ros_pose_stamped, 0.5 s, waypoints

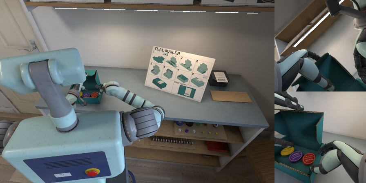R 495 -10 76, 10 64 -76, 98 -19 -4, 42, tips 17 14 104, 19 66 105, 4 70 105. L 512 58 166, 82 -30 -48, -45 16 -88, 81, tips 13 10 103, 17 -85 106, 4 -89 106. Base. Camera -270 -193 820, 70 -7 -71, -11 -99 -1
right_pose: {position: {x: 0.4954, y: -0.0104, z: 0.0757}, orientation: {x: -0.728, y: -0.593, z: -0.255, w: 0.233}}
right_gripper: {position: 0.0420}
right_thumb: {thumb_x: 0.0170, thumb_y: 0.0135, thumb_z: 0.1042}
right_index: {index_x: 0.0191, index_y: 0.0662, index_z: 0.1049}
right_middle: {middle_x: 0.0036, middle_y: 0.0701, middle_z: 0.1047}
left_pose: {position: {x: 0.5117, y: 0.0575, z: 0.1664}, orientation: {x: -0.495, y: 0.703, z: -0.418, w: 0.292}}
left_gripper: {position: 0.0806}
left_thumb: {thumb_x: 0.0129, thumb_y: 0.0105, thumb_z: 0.1032}
left_index: {index_x: 0.0170, index_y: -0.0850, index_z: 0.1056}
left_middle: {middle_x: 0.0039, middle_y: -0.0893, middle_z: 0.1056}
base: {forward: 0.0000, left: 0.0000, turn_left: 0.000}

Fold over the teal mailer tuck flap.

right_pose: {position: {x: 0.4959, y: -0.0103, z: 0.0699}, orientation: {x: -0.727, y: -0.596, z: -0.250, w: 0.232}}
right_gripper: {position: 0.0470}
right_thumb: {thumb_x: 0.0130, thumb_y: 0.0108, thumb_z: 0.1043}
right_index: {index_x: 0.0182, index_y: 0.0697, index_z: 0.1058}
right_middle: {middle_x: 0.0036, middle_y: 0.0703, middle_z: 0.1048}
left_pose: {position: {x: 0.5129, y: 0.0578, z: 0.1649}, orientation: {x: -0.497, y: 0.704, z: -0.417, w: 0.291}}
left_thumb: {thumb_x: 0.0128, thumb_y: 0.0106, thumb_z: 0.1032}
left_index: {index_x: 0.0160, index_y: -0.0879, index_z: 0.1046}
left_middle: {middle_x: 0.0040, middle_y: -0.0896, middle_z: 0.1056}
base: {forward: 0.0000, left: 0.0009, turn_left: 0.000}
